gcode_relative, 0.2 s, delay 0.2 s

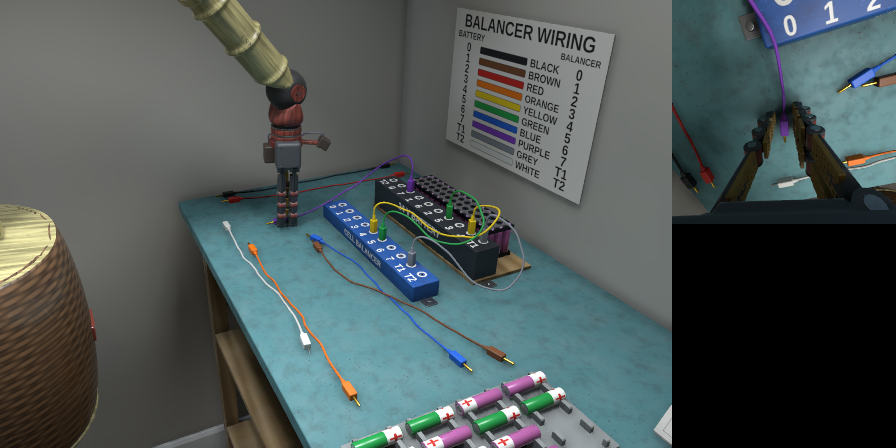R 625 195 21, -5 1 -100, -23 -97 0, 25. Base. Camera 239 -877 576, 38 80 -45, 90 -43 0

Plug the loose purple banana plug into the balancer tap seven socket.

G91 G1 X0.0 Y0.0 Z0.0 A0.0 B0.0 C0.0 S0.0
